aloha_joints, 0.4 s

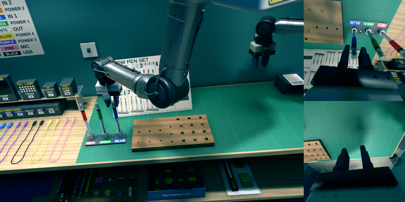R joints -25 32 -19 125 18 -89 55, 209 -260 249, 0 0 -100, -39 -92 0, 32. L joints 0 10 17 90 10 -93 129, 382 407 207, 0 -1 -100, 55 83 -1, 26. Torso joints 703. Base. Camera -465 608 770, 75 -34 -56, -47 -88 -9
[0.006, 0.171, 0.302, 1.567, 0.168, -1.626, 2.255, 0.28, -0.443, 0.551, -0.325, 2.184, 0.316, -1.559, 0.952, 0.34, 0.703, 0.000, 0.000, 0.000]

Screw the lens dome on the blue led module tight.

[0.111, -0.048, 0.571, 1.567, -0.094, -1.636, 2.770, 0.28, -0.442, 0.552, -0.324, 2.183, 0.317, -1.558, 0.951, 0.34, 0.704, 0.000, 0.000, 0.000]
